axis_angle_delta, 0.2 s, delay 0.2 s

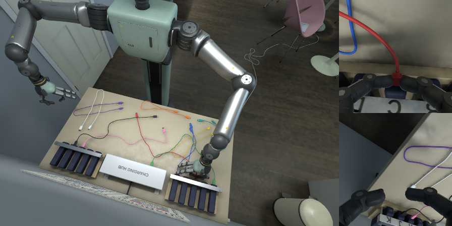R 466 -437 139, 19 16 -97, -65 76 0, 25, tips 0 -23 129, 23 103 129, 0 20 130, -23 103 129. L 637 465 39, 42 -6 -90, 5 100 -4, 7, tips 0 14 129, 23 -103 128, 0 -10 131, -23 -104 128. Base. Camera 768 305 966, -46 -8 -89, -26 96 5

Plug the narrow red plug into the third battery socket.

right position: 0.1 0.0 0.0; gripper: 2.5; thumb: 0.0 0.0 0.0; index: 0.0 0.0 0.0; middle: 0.0 0.0 0.0; ring: 0.0 0.0 0.0
left position: 0.2 0.1 0.1; rotation: -0.02 -0.98 0.19 0.4; gripper: 0.0; thumb: 0.0 -1.0 -0.6; index: 0.0 0.0 0.0; middle: 0.0 1.6 -1.0; ring: 0.0 0.1 0.1
base: 0.0 0.0 0.0
